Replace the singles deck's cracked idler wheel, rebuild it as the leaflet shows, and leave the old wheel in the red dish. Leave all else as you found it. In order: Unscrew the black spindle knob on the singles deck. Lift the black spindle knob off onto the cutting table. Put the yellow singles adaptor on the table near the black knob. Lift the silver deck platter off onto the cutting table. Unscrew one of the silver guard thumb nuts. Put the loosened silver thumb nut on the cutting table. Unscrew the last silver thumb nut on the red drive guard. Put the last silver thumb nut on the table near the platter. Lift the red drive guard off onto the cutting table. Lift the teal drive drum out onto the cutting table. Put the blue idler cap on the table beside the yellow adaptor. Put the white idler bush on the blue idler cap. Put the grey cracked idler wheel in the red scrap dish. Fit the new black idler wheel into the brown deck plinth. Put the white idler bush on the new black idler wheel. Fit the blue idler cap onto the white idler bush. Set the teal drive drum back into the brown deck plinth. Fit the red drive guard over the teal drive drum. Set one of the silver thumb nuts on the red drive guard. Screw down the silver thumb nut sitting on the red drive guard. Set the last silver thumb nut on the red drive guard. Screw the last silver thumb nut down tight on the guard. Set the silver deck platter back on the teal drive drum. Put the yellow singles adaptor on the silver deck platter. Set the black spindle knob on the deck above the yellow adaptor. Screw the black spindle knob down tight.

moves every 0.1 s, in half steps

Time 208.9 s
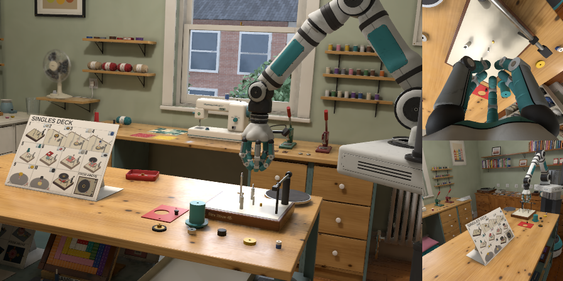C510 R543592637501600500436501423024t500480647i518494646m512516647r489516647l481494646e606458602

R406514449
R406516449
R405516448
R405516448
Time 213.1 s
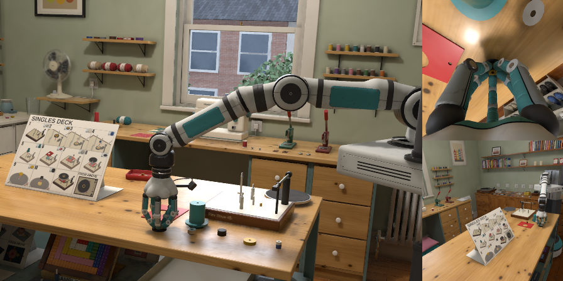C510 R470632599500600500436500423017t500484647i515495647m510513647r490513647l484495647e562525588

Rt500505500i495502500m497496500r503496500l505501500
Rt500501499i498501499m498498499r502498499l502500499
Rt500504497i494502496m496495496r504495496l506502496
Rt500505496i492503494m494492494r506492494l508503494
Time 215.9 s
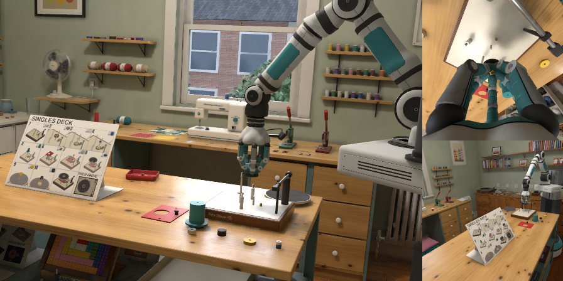C510 R543596640499600500436499423010t500487646i512496646m508510646r492510646l487496646e604460604

R529554514
R512570503
R503564499
R503546499
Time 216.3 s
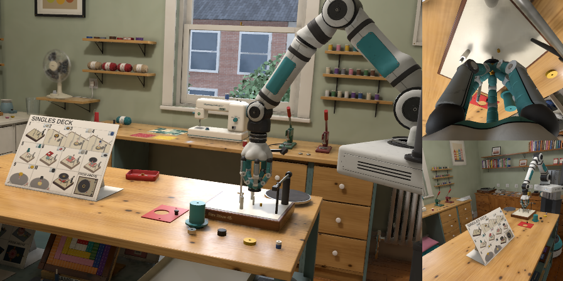C510 R546610642500600500436500423010t500487646i512496646m508510646r492510646l487496646e599465609

R503522499
R503506499
hold
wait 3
R503498499
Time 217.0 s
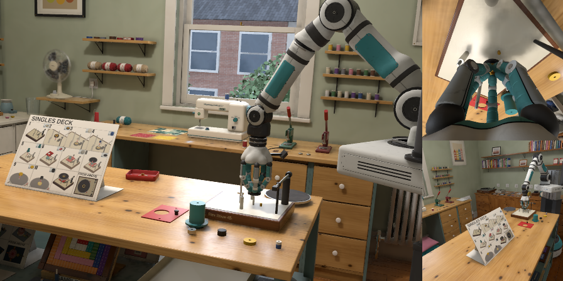C510 R546612642500600500436500423010t500487646i512496646m508510646r492510646l487496646e597467610

R503502499
R503506499
R502508501
R503508499
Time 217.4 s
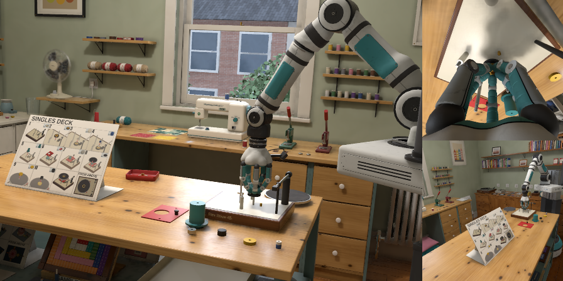C510 R546613642500600500436500423010t500487646i512496646m508510646r492510646l487496646e597468610

R503510499
R503510499i493501496m494495495l507502496
R503510499
R503508499
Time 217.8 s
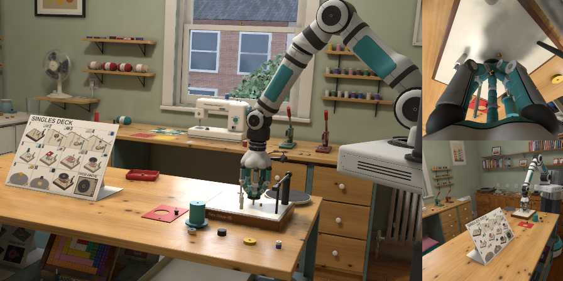C510 R546616642500600500436500423010t500487646i512496646m508510646r492510646l487495646e595470611

R503508499
R503510499
R503510499
R503508499
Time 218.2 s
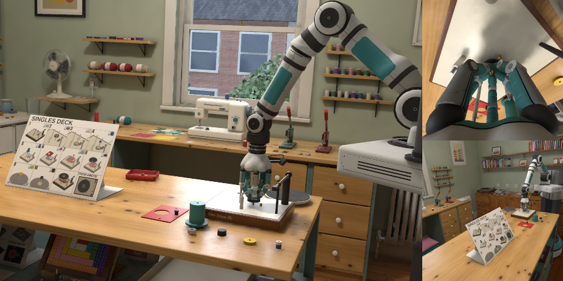C510 R546619642500600500436500423010t500487646i512496646m507510645r492510646l487495646e594471612

R503508499
R503510499
R503510499m495494496l507503496
R503510499
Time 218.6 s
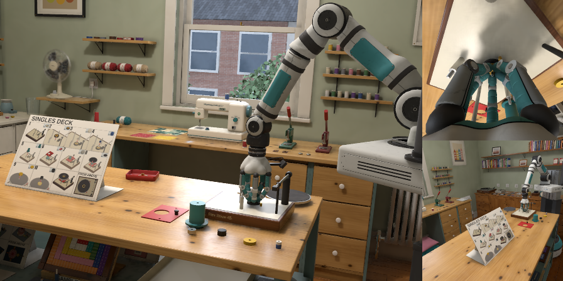C510 R546621642500600500436500423010t500487646i512496646m508510645r492510646l487495646e593473613

R503508499
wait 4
R503500499
hold
hold
Rt500502499i497501498m498497498r502497498l503502498
Rt500501500i499500500m500499500r500499500l501500500
R503498499t500499500i501500500m500501500r500501500l499500500
Rt500499500m500501500r499501500
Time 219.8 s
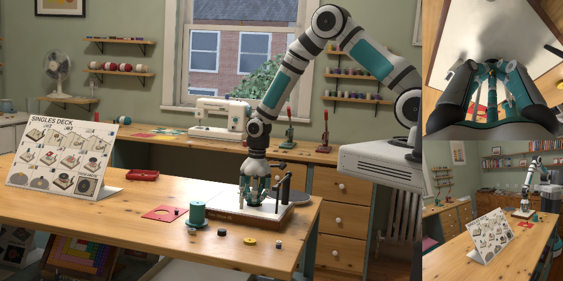C510 R546622642500600500436500423011t500487646i513495646m508510646r492510646l487495646e593473613

R503496499t500499500i501500500m500501500l499500500
R502494501t500498500i501499500m501501500r499501500l499500500
R502490501i501499500m501501500r499501500l498499500
R503490499
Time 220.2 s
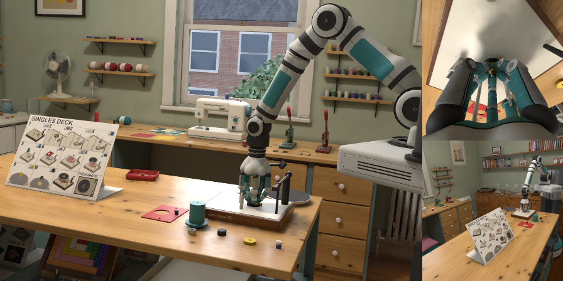C510 R546621642500600500436500423014t500484646i514495646m509512646r491512646l485495646e593473613

R503492499i501500500m501501500r499502500l499500500
Rt500499500i502500500m501502500l499500500
Rr499502500
Rt500499501i502500501
R503494499t500497501i503499501m501503501r499502501l498499501
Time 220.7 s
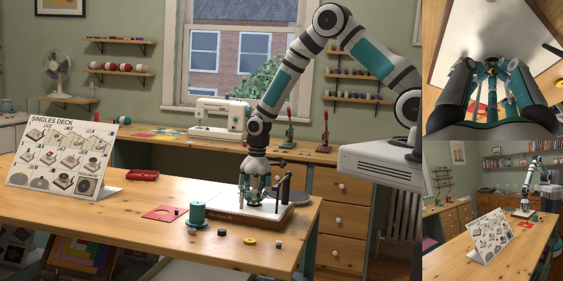C510 R546621642500600500436500423018t500483646i516495646m510514646r490514646l484495646e593472613

R503476499t500496501i504499501m502503501r498503501l496499501
R503452499t500497500i503499500
R503426499
R503408499l499500500
